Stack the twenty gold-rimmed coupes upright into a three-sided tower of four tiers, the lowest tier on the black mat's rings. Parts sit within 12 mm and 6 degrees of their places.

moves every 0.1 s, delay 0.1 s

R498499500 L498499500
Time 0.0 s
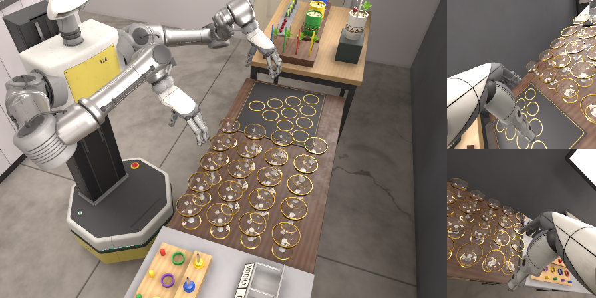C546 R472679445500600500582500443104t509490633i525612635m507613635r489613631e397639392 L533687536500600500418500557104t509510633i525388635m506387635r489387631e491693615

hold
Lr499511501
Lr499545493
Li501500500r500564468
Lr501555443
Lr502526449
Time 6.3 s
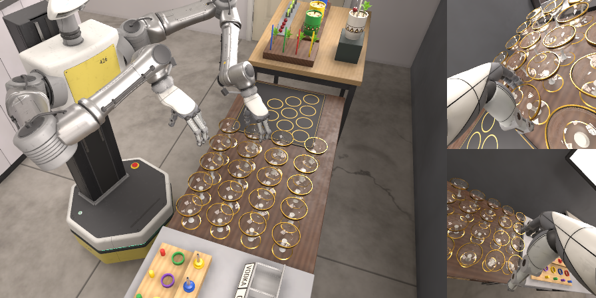C546 R472679445500600500582500443104t509490633i525612635m507613635r489613631e397639392 L529735503500600500440500580079t511496634i525401635m506400635r489457567e498652605

L505465506500499500500t500487500r500499497e493479505
L515471518500497500500t500487500r500499497e490483512
L526483529500494500500t500487500r500499497e489489516
L534494537500492500500t500487500i500506501
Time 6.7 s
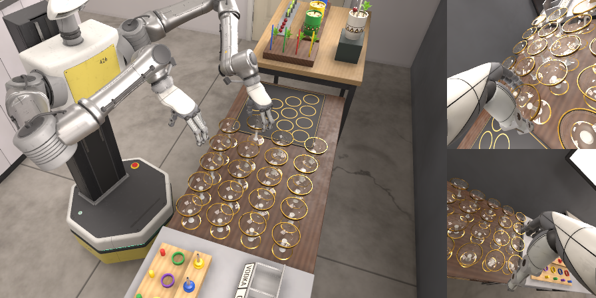C546 R472679445500600500582500443104t509490633i525612635m507613635r489613631e397639392 L532723506500600500439500579079t511496634i525402635m506400635r489456563e495644608

L537500540500492500500t500487500r500499498
L537502542501491499500t500487500
L537502542501490499500t500487500r500498499
L537502541500490499500t499487500
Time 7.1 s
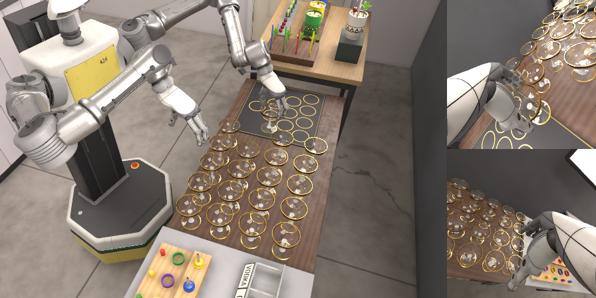C546 R472679446500600500582500443104t509490633i525612635m507613635r489613631e397639392 L548723523499600500430499571079t511496634i526402636m506400635r489455561e490643616

L537502541500490499500t499487500e497499504
L537502541500489500500t499487500
L538501541501489500500t499487500
L537502541501489499500t499487500
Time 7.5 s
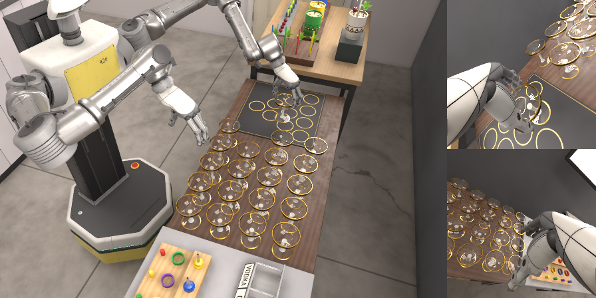C546 R472679445500600500582500443104t509490633i525612635m507613635r489613631e397639392 L564725541499600500420499560079t511496634i526402636m506400635r489453560e488643619

L537502541501489499500t499487500
L537502542500489499500t499487500
L537502541500490499500t499487500
L537502541501491499500t499487500e511506486
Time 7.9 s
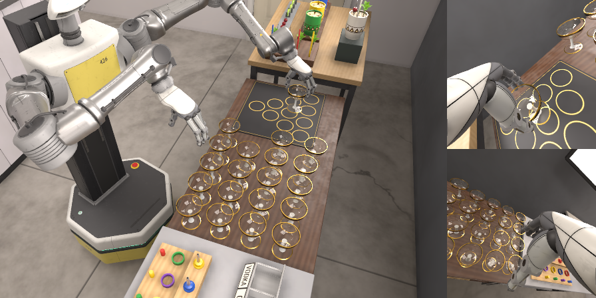C546 R472679445500600500582500443104t509490633i525612635m507613635r489613631e397639392 L580726559499600500411499546079t511496634i526402636m506400635r489453560e489645619

L538502540501491499500t499487500e513508482
L536502539501491499500t499487500e515513481
L533503536501493499500t499487500e515517480
L523503526501495499500t499487500
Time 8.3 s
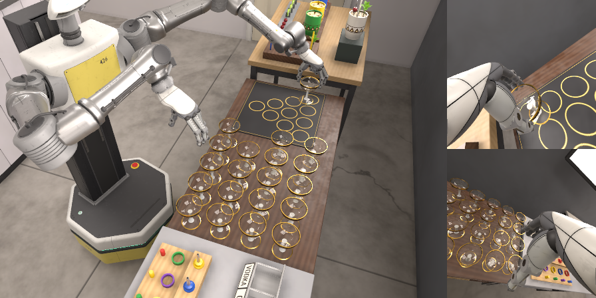C546 R472679445500600500582500443104t509490633i525612635m507613635r489613631e397639392 L596728576499600500406499534079t511496634i526402636m506400635r489453560e493649613

L513503515t499487500
L505501506t499487500
Lt499487500
Lt499487500
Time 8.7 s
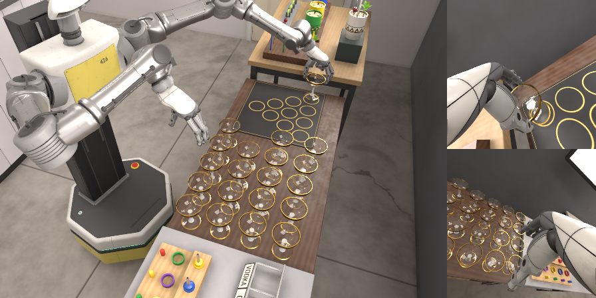C546 R472679445500600500582500443104t509490633i525612635m507613635r489613631e397639392 L603730584499600500405499530079t511496634i526402636m506400635r489453560e496653609

Lt499487500
Lt499487500
Lt499487500
L498498499t499487500m501507499
Lt499487500
L498497499500499500500t499487500
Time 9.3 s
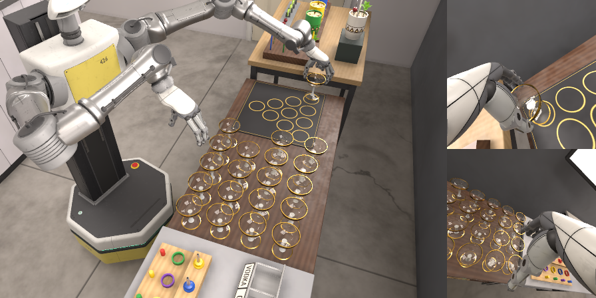C546 R472679445500600500582500443104t509490633i525612635m507613635r489613631e397639392 L604730584500600500405499530079t511496634i526402636m507400635r489453560e496653609

Lt499487500
Lt499487500
Lt499487500
L497501499t499487500
L497505499500500499500t499487500
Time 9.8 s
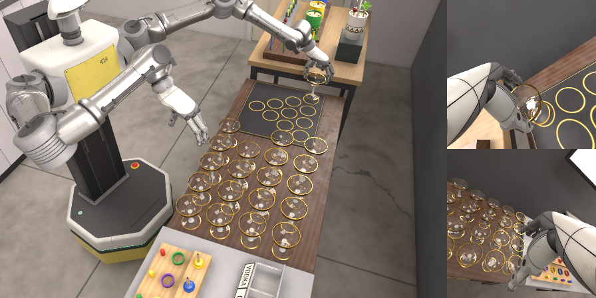C546 R472679445500600500582500443104t509490633i525612635m507613635r489613631e397639392 L604730584499600500404499529079t511496634i526402636m507400635r489453560e496653609

L498508499t499487500
L498508500t499487500
L498506499t500493500i499503500m500503500
L498503499t500499500i500500501m500501500
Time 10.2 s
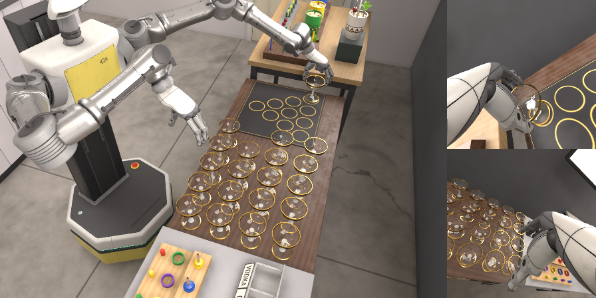C546 R472679445500600500582500443104t509490633i525612635m507613635r489613631e397639392 L603733584500600500404500529079t511496634i526402636m507400635r489453560e497654609

L498501499t500501500i500499500m500499500
Li500499500
Lt500501500m500499500
Lt500501500i500498500m500499500
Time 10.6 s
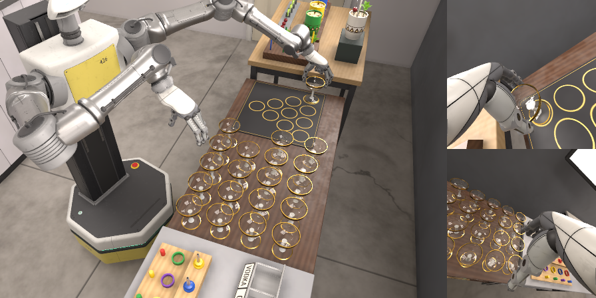C546 R472679445500600500582500443104t509490633i525612635m507613635r489613631e397639392 L603734584500600500404500529082t511498634i526400636m507399635r489453560e497655609

Lt499505500i500495500m500495500
L498498500t499505500i500495500m500495500r500502505
L498493500499500500500r500503507
L498485500r500503507
